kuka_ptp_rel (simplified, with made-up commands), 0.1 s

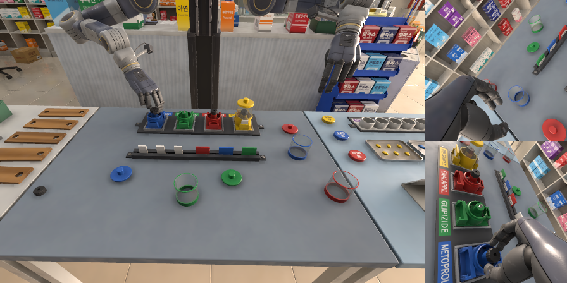R joints 83 68 -107 124 68 -53 -9, 353 -172 75, -1 -1 -100, 63 78 -2, 30, tips 15 24 124, 24 70 125, 6 69 125, -10 40 63, -21 40 55. L joints 95 87 -82 106 96 -62 -10, 425 373 203, 0 0 -100, -93 36 0, 29, tips 15 -25 125, 23 -69 126, 6 -69 125, -10 -40 66, -21 -39 60. Torso joints 566. Base. Camera 982 36 445, -77 1 -64, 0 100 2

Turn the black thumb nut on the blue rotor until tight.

R: PTP_REL {A1 -2.73, A2 0.82, A3 1.76, A4 -3.97, A5 9.19, A6 -3.25, A7 -14.39}
R: GRIP(30.7)
R: SET_little({little_x 0.0, little_y 1.1, little_z 0.6})
